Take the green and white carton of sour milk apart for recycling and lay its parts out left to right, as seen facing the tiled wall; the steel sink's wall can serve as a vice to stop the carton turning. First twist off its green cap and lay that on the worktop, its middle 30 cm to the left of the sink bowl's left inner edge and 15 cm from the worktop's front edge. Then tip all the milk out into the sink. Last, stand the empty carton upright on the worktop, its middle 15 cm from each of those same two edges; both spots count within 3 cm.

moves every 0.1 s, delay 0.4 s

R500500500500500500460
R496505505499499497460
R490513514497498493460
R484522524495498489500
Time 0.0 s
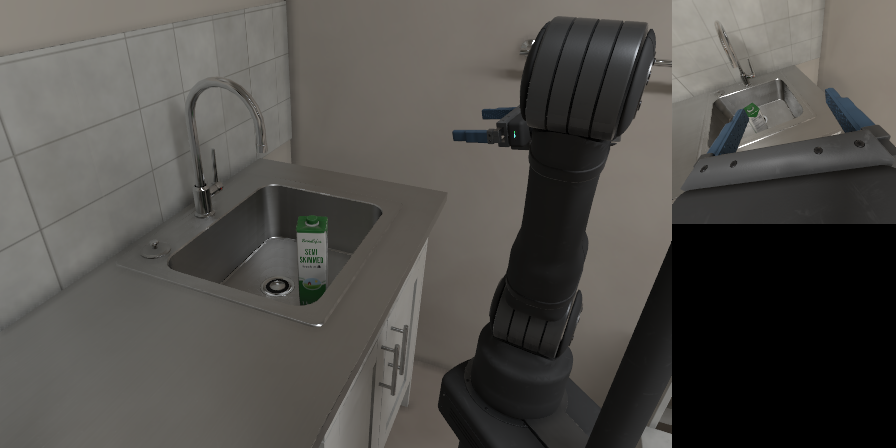C530 R567579484427523564563489577110

R479529531493497485460
R476533534492496483475
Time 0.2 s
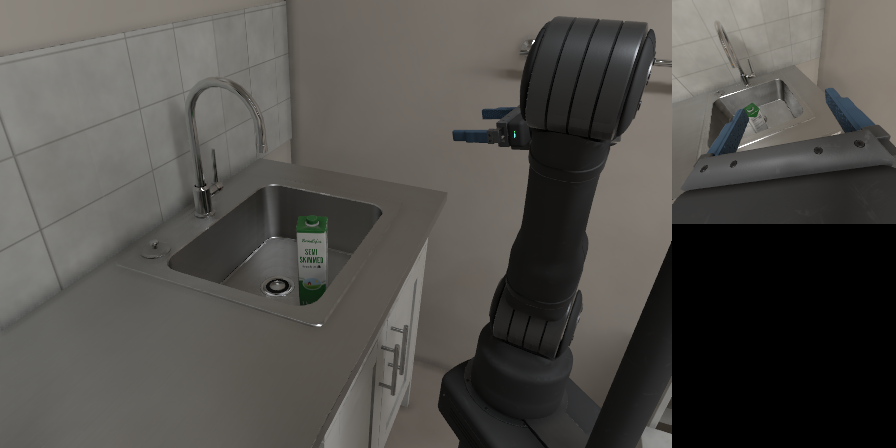C530 R567579484427523564563489577110

R473534535492496481500
R470533530492495480500
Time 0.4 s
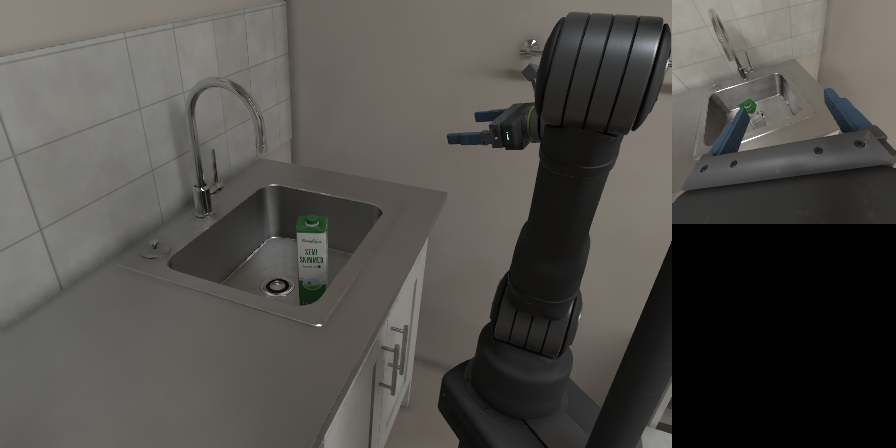C530 R562584490428532561560486579085

R466532523492493480500
R461531515492491480500
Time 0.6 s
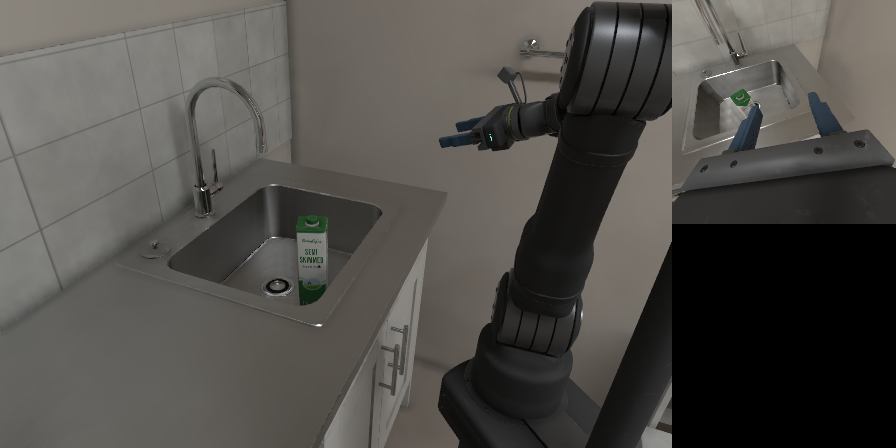C530 R558589495430542558557484581060

R457530507491490480500
R456525498492489481500
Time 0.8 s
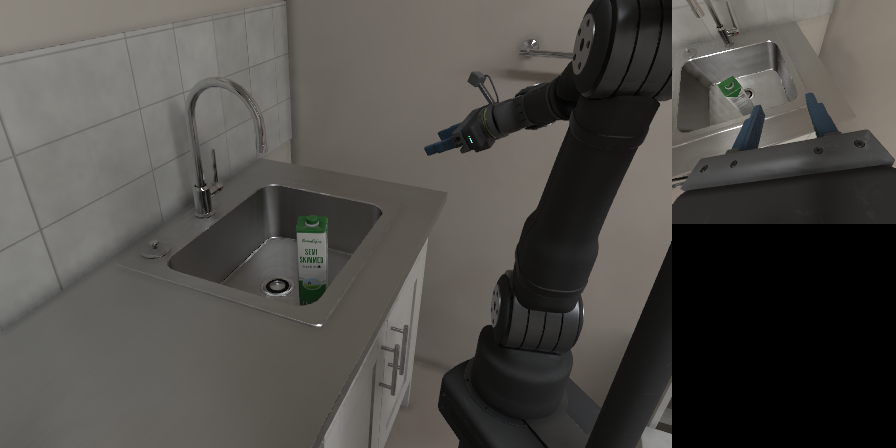C530 R552597503435555552551481584060

R454523492493488481500
R454521488493488483500
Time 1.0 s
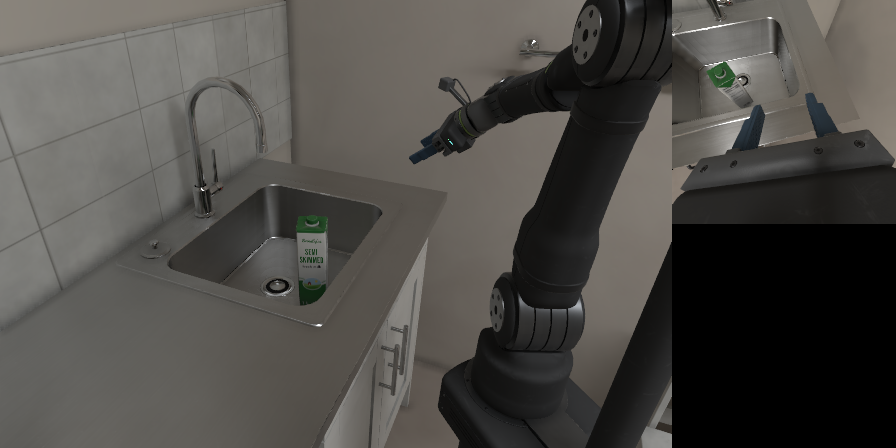C530 R544604507441567545543479588060

R452521486492487483500
R453519484492487483500
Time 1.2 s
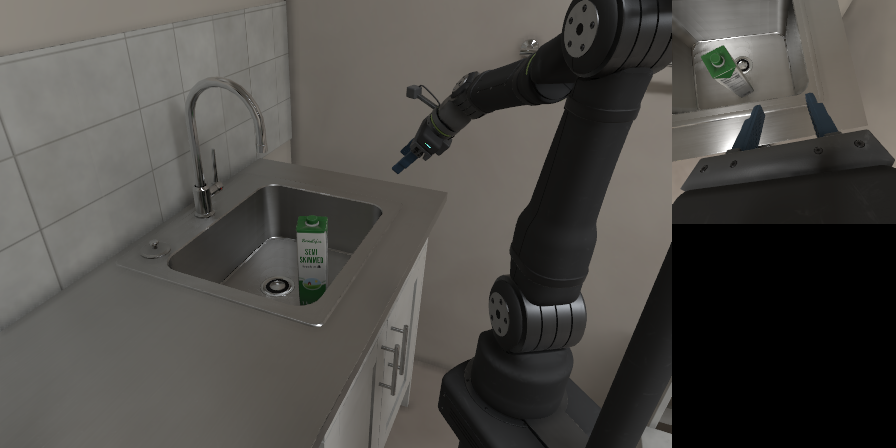C530 R534611507449578536532479592060

R454518484492487483500
R454519485492487483500
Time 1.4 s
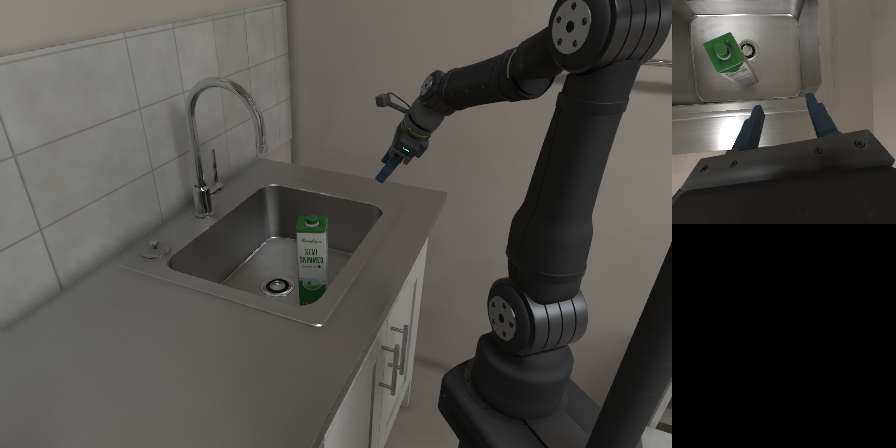C530 R524615505458587528520479596060

R455519486492487484500
R461516487493489486500
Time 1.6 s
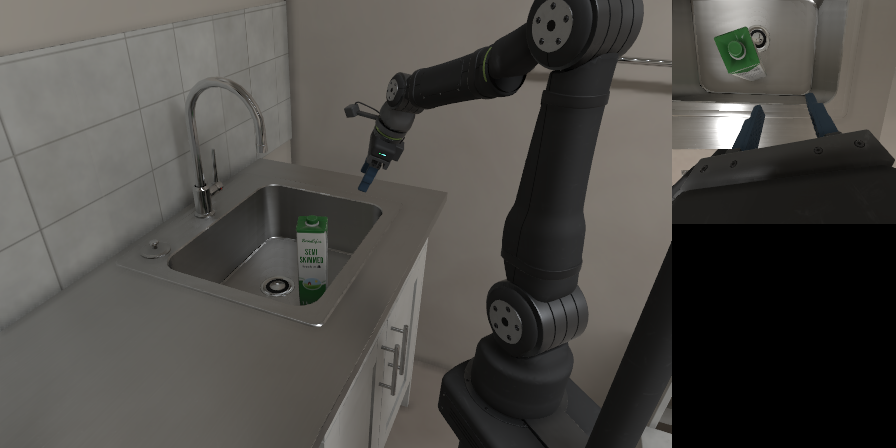C530 R513620501468593519508483598060

R469512490495491489500
R480507494497494493500
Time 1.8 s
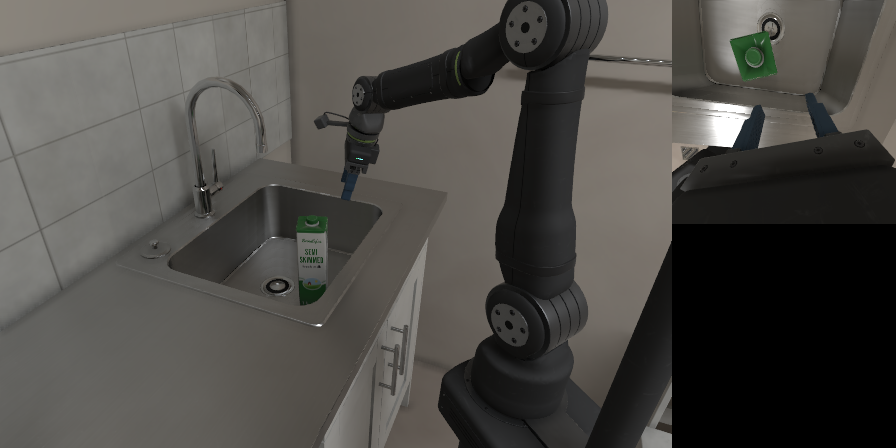C530 R501625497483598509493490599060

hold
R499501499
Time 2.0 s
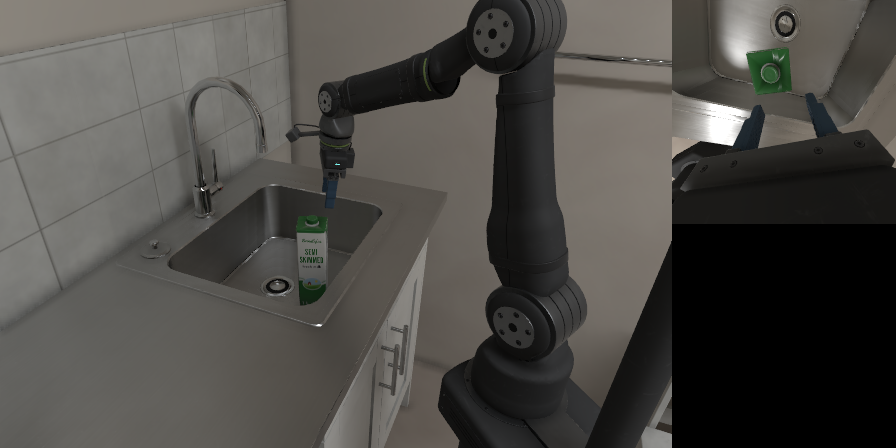C530 R492629493494600503484496599060

hold
R500500500500500500490
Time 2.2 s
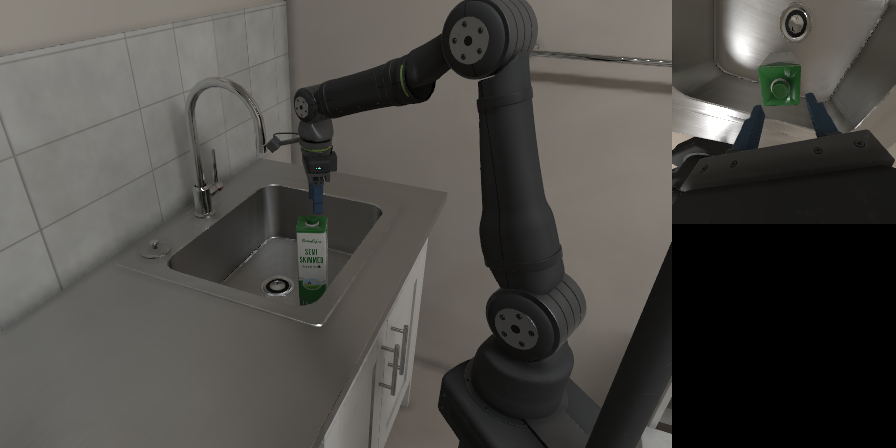C530 R487631492500600501479500598060

R500503500
R500510499500500501485
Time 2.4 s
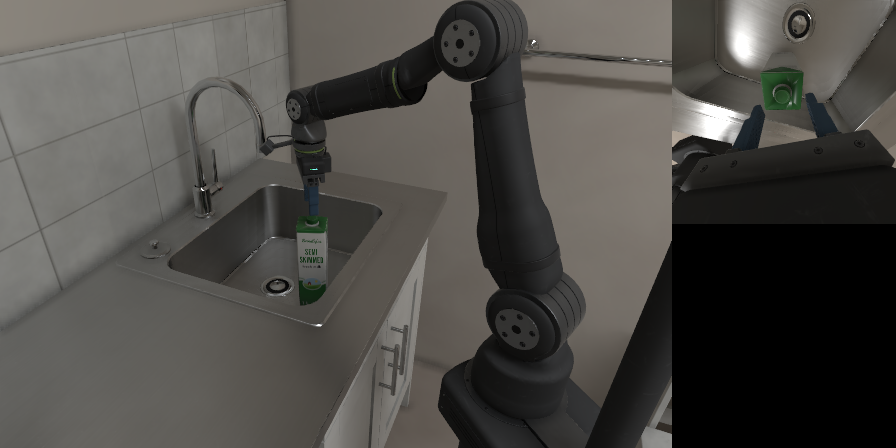C530 R487631492501600500478500598060

R500516498
R501518498
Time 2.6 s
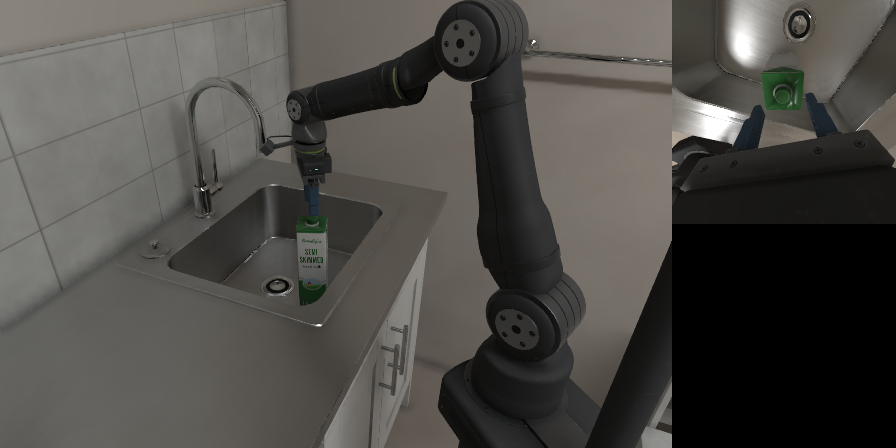C530 R487631492500600500478500598060

R500516499
R500512500
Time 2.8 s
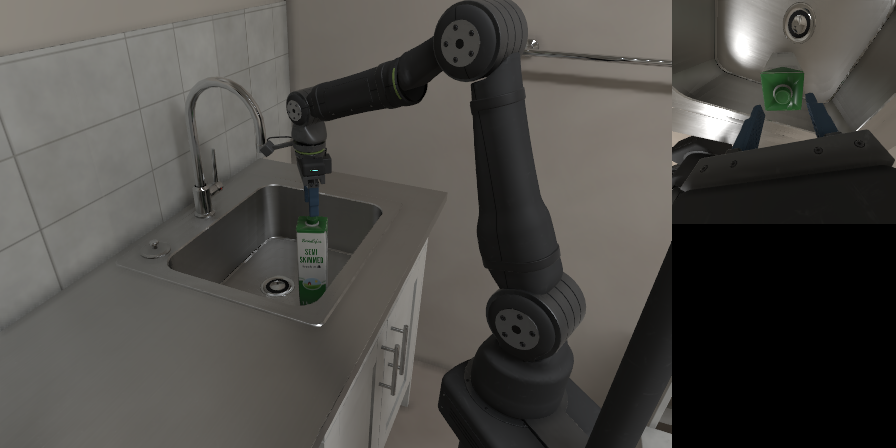C530 R487633491500600500478500598060

R500507500
hold
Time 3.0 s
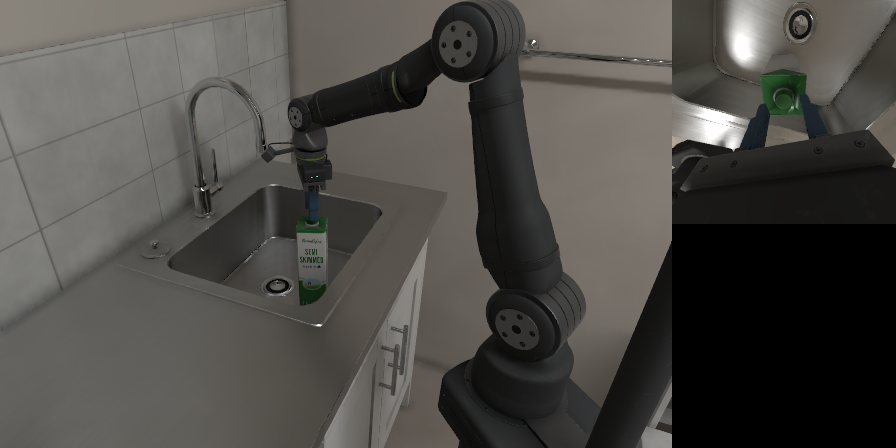C530 R487636491500600500478500598045

hold
R500500500500500500460
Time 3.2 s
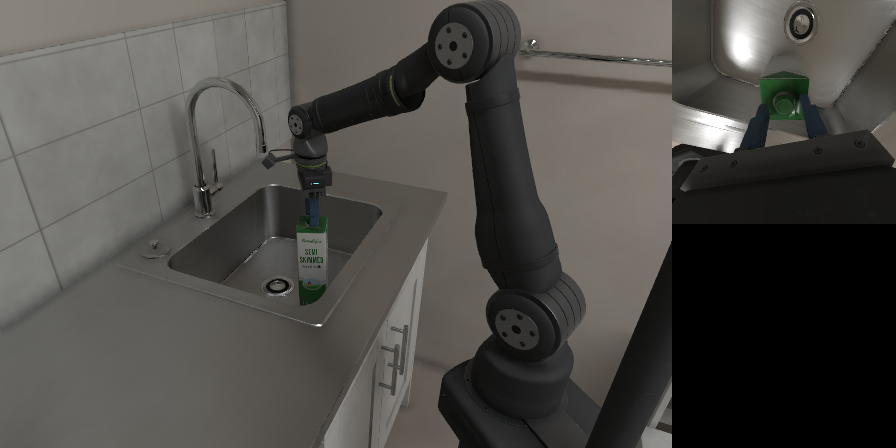C530 R487639491500600500478500598045

R500500500500500500460
R500500500500500500460
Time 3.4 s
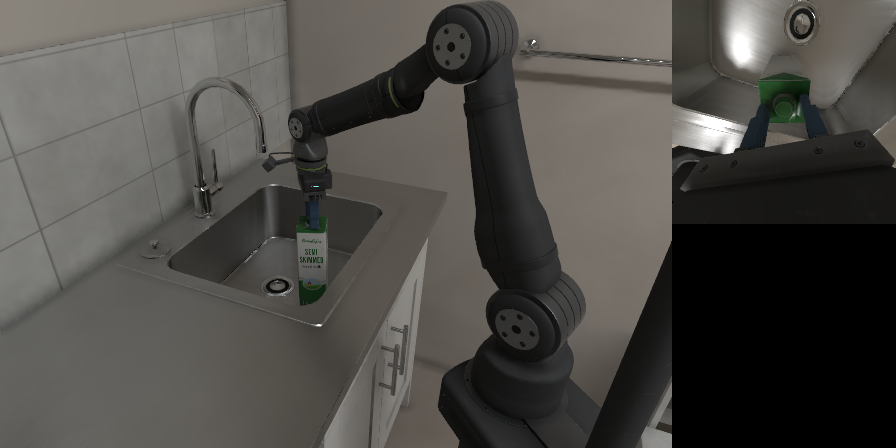C530 R487640491500600500478500598045

hold
hold
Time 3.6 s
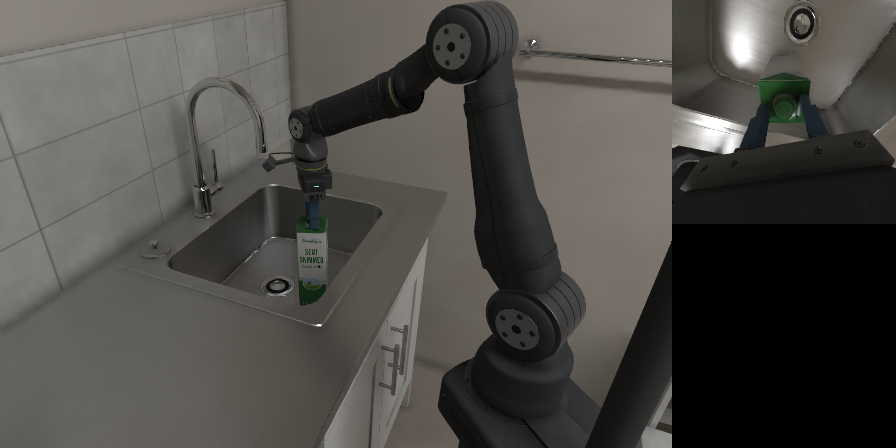C530 R487640491500600500478500598045

R500500500500500500472
hold
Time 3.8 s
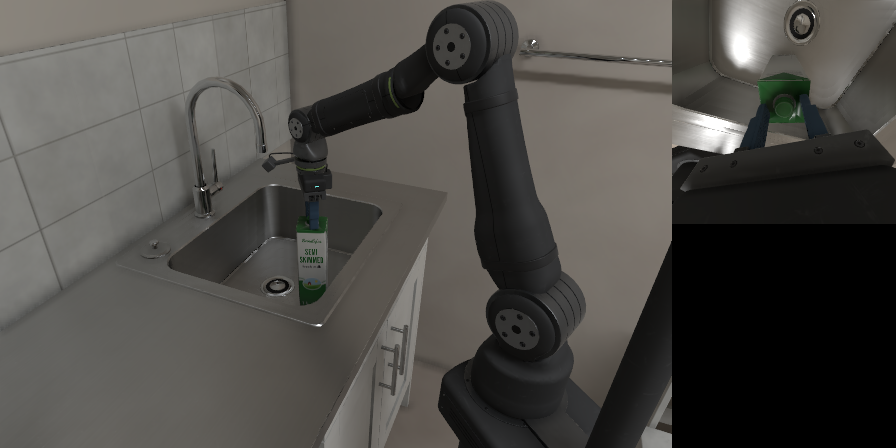C530 R487640491500600500478500598045

hold
hold
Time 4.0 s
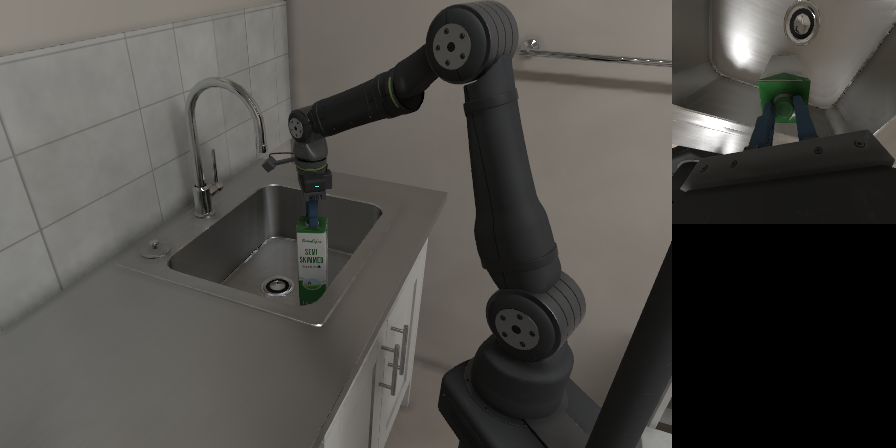C530 R487640491500600500478500598027

hold
hold
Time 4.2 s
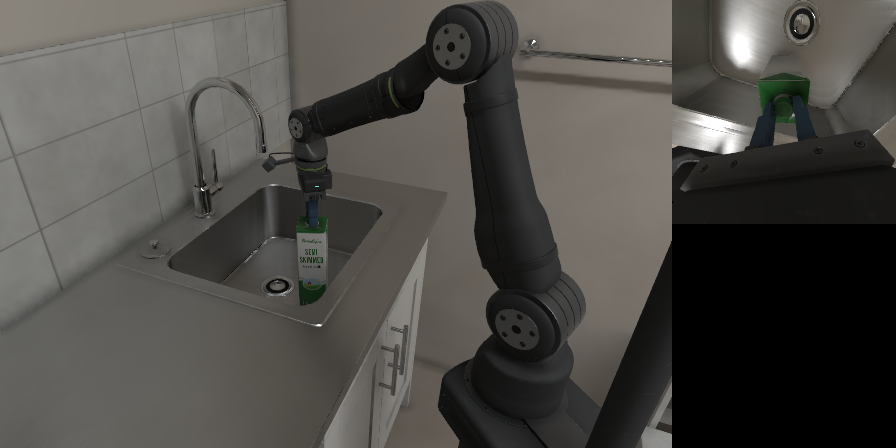C530 R487640491500600500478500598027

R501495500
R503491499500503500500
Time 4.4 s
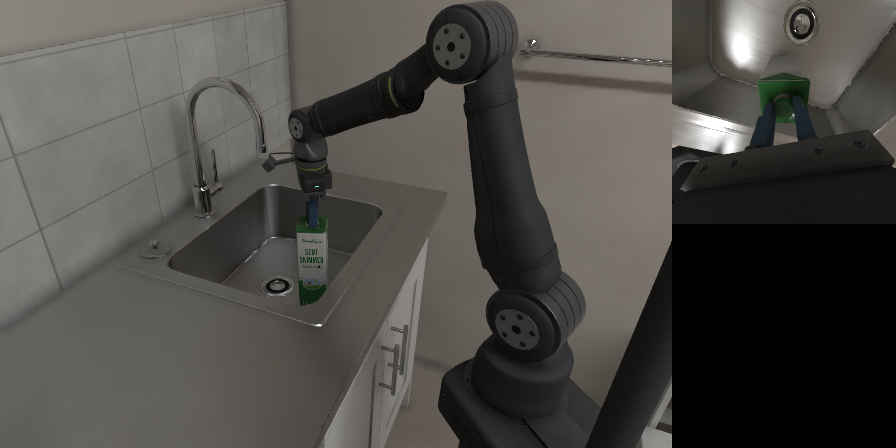C530 R487640491500600500478500598027

R509492496500510500500
R516494492500518500500
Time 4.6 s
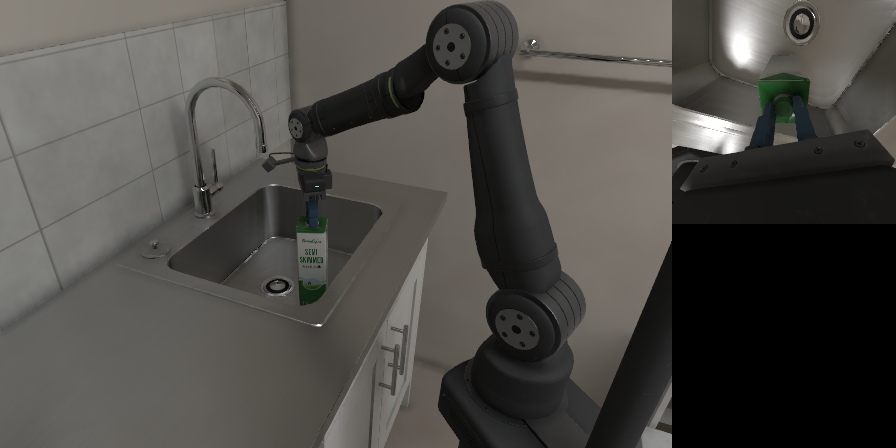C530 R487640491500600500478500598027

R520496491500521499500
R521499491500520499500
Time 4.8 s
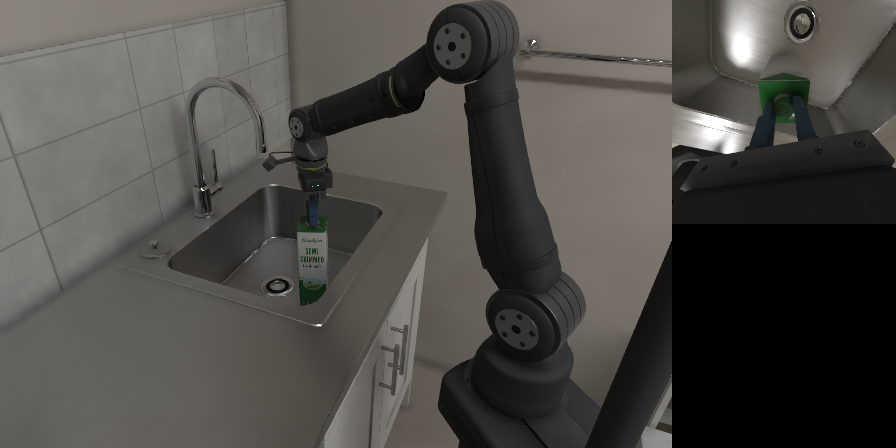C530 R487639491500600500480500598027

R518502492499513500500
R514502494500506500500
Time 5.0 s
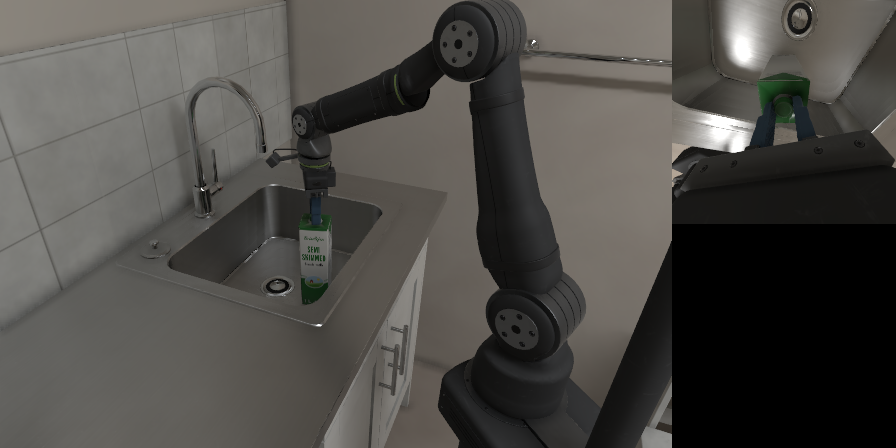C530 R490638490500600500489500599027

R511503495500502500500
R511503495501501501500
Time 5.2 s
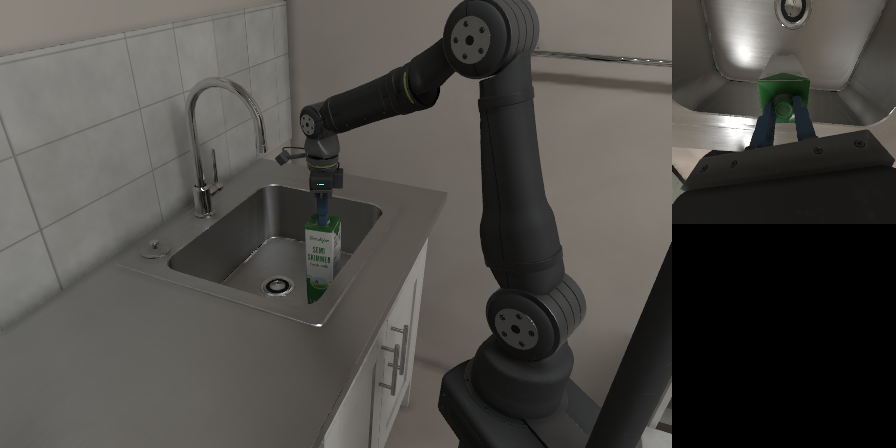C530 R496638487500600500509500600027

R510503496501500503500
R510502495501500503500
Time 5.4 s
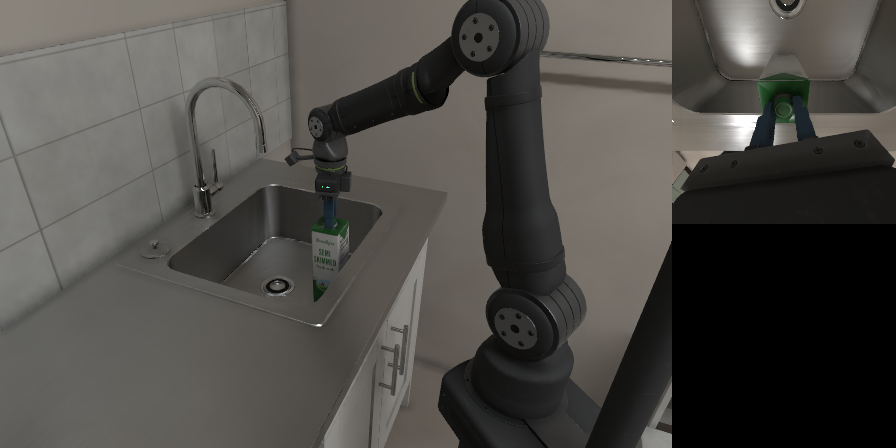C530 R498638486500600500514500599027

R508502496501500503500
R506503497501500502500
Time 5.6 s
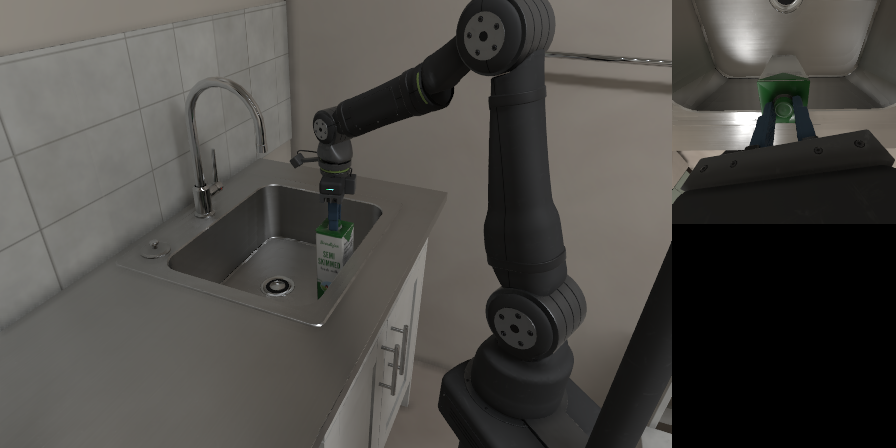C530 R501640485499600501515499599027

hold
hold
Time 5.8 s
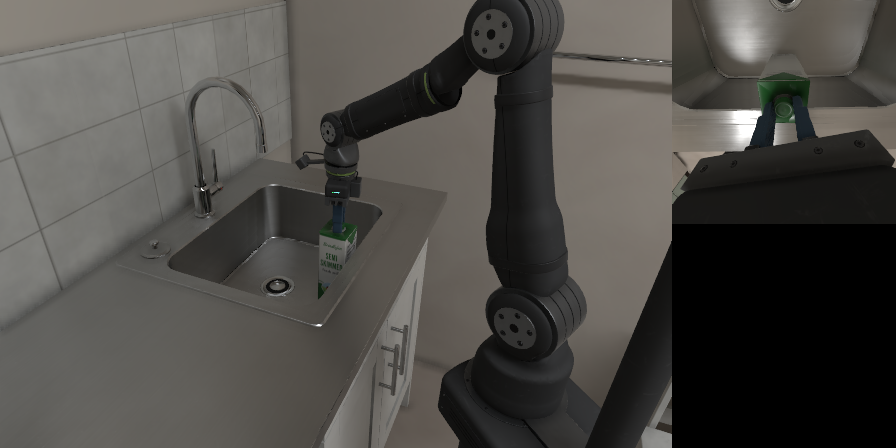C530 R503640485497600501515499599027

R503504499500498499500
R503506498500495499500
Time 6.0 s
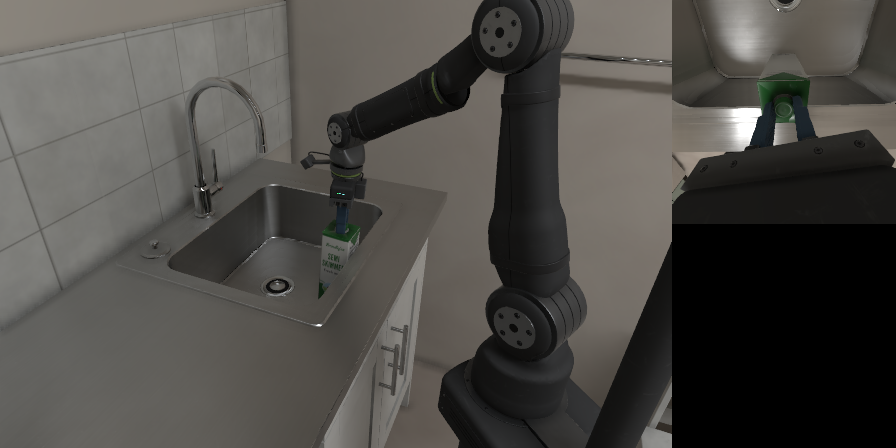C530 R504640484494600503515498599027

R503506499500489499500
R503506499500482499500
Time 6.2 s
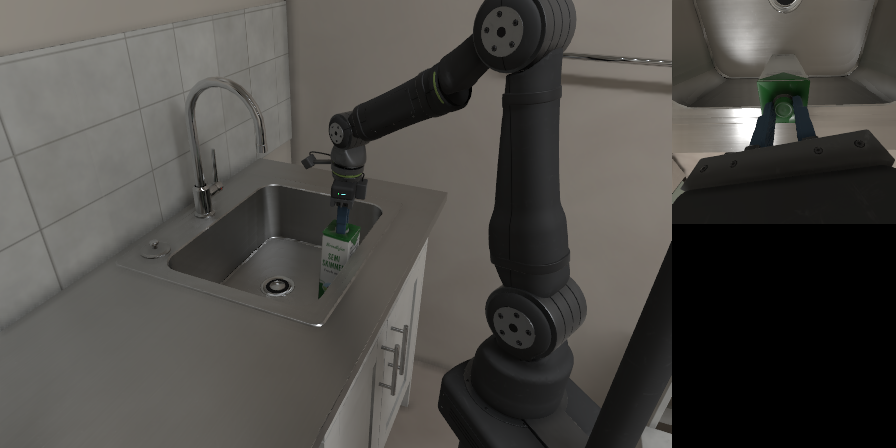C530 R504640484493600503516498599027

R503506499501475498500
R503506499501469498500
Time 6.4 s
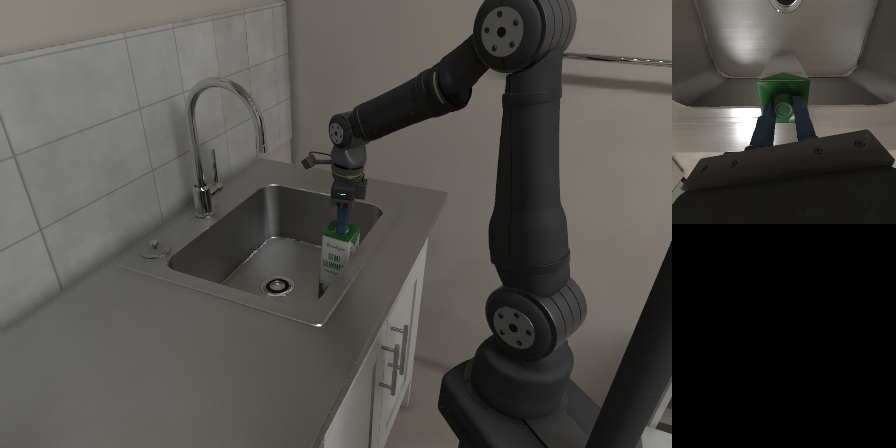C530 R504640484493600503513498599027

R503506498502462498500
R503506499502455497500
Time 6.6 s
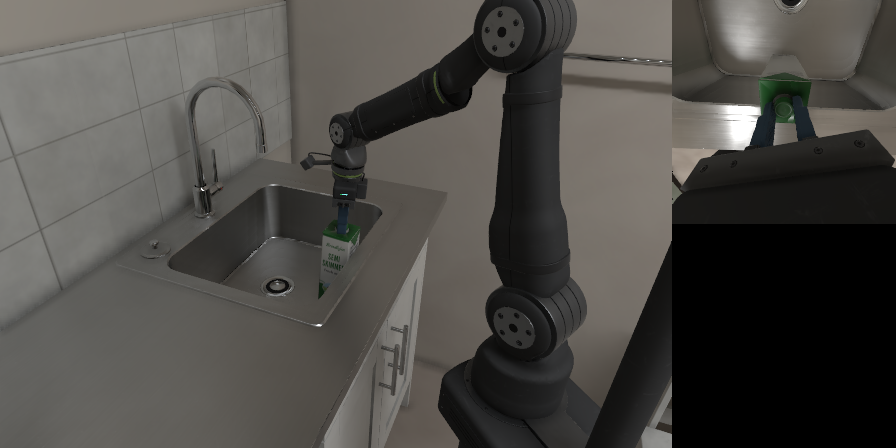C530 R504640484493600503501497600027

R501506499502449496500
R500505499502447496500
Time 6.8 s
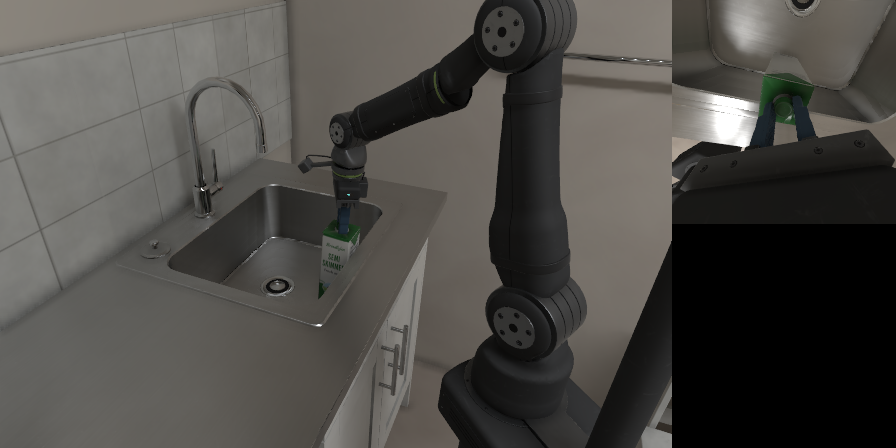C530 R504640484493600503485496599027

R499505500502445496500
R499505501502445496500
